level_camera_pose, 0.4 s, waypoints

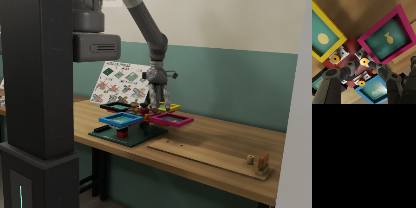R 11 327 1398, 0 100 0, 21 0 -98, 24, tips 0 -25 176, 30 125 157, 0 23 178, -30 125 157. Base. Camera 1267, 1 22 97, 100 -5 0
R503582600500600500521500402024t500500500i500500500m500500500r500500500 B500500500

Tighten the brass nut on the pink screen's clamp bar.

R503582600500600500590500456025r500499500
